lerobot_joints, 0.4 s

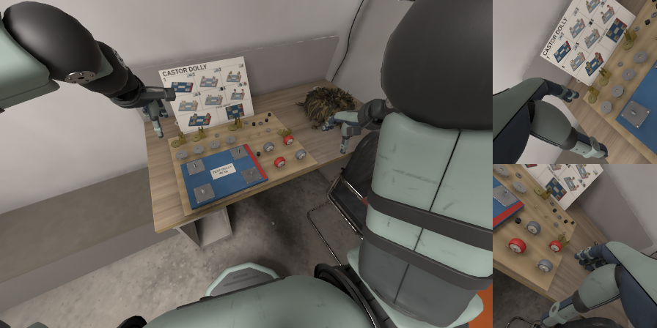R joints 157 -13 -60 124 -56 -13 -16, 421 -354 251, 0 0 -100, 100 0 0, 81, tips 13 -10 103, 18 89 104, 3 90 105, -11 90 102. L joints 149 23 57 98 64 -17 -17, 525 125 314, 0 0 -100, -100 0 0, 75, tips 13 6 104, 20 -80 107, 5 -84 105, -9 -34 55. Torso joints 618. Base. Camera 126 -17 594, 60 -14 -79, -22 -97 0
{"right_j1.pos": 157.3, "right_j2.pos": -13.4, "right_j3.pos": -60.3, "right_j4.pos": 123.6, "right_j5.pos": -56.1, "right_j6.pos": -13.1, "right_j7.pos": -16.4, "right_grip.pos": 100, "right_thumb_x.pos": 12.5, "right_thumb_y.pos": -10.3, "right_thumb_z.pos": 103.3, "right_index_x.pos": 17.8, "right_index_y.pos": 89.0, "right_index_z.pos": 104.3, "right_middle_x.pos": 3.3, "right_middle_y.pos": 89.6, "right_middle_z.pos": 105.3, "right_ring_x.pos": -10.6, "right_ring_y.pos": 89.9, "right_ring_z.pos": 102.2, "left_j1.pos": 149.3, "left_j2.pos": 22.8, "left_j3.pos": 57.0, "left_j4.pos": 97.7, "left_j5.pos": 63.7, "left_j6.pos": -17.1, "left_j7.pos": -17.1, "left_grip.pos": 94, "left_thumb_x.pos": 12.8, "left_thumb_y.pos": 5.7, "left_thumb_z.pos": 104.4, "left_index_x.pos": 19.5, "left_index_y.pos": -80.2, "left_index_z.pos": 106.9, "left_middle_x.pos": 5.3, "left_middle_y.pos": -84.5, "left_middle_z.pos": 105.2, "left_ring_x.pos": -8.7, "left_ring_y.pos": -34.0, "left_ring_z.pos": 55.4, "t1.pos": 617.8, "forward.pos": 0.0, "left.pos": 0.0, "turn_left.pos": 0.0}

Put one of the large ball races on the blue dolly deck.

{"right_j1.pos": 157.3, "right_j2.pos": -13.4, "right_j3.pos": -60.4, "right_j4.pos": 123.7, "right_j5.pos": -56.1, "right_j6.pos": -13.1, "right_j7.pos": -16.5, "right_grip.pos": 100, "right_thumb_x.pos": 12.5, "right_thumb_y.pos": -10.3, "right_thumb_z.pos": 103.3, "right_index_x.pos": 17.8, "right_index_y.pos": 89.0, "right_index_z.pos": 104.3, "right_middle_x.pos": 3.3, "right_middle_y.pos": 89.6, "right_middle_z.pos": 105.3, "right_ring_x.pos": -10.6, "right_ring_y.pos": 89.9, "right_ring_z.pos": 102.2, "left_j1.pos": 138.3, "left_j2.pos": 22.6, "left_j3.pos": 51.5, "left_j4.pos": 95.0, "left_j5.pos": 55.3, "left_j6.pos": -7.5, "left_j7.pos": -18.9, "left_grip.pos": 83, "left_thumb_x.pos": 12.8, "left_thumb_y.pos": -0.2, "left_thumb_z.pos": 104.6, "left_index_x.pos": 19.8, "left_index_y.pos": -82.4, "left_index_z.pos": 105.3, "left_middle_x.pos": 5.2, "left_middle_y.pos": -78.8, "left_middle_z.pos": 105.2, "left_ring_x.pos": -8.7, "left_ring_y.pos": -34.0, "left_ring_z.pos": 55.3, "t1.pos": 617.8, "forward.pos": 0.0, "left.pos": 0.0, "turn_left.pos": 0.0}
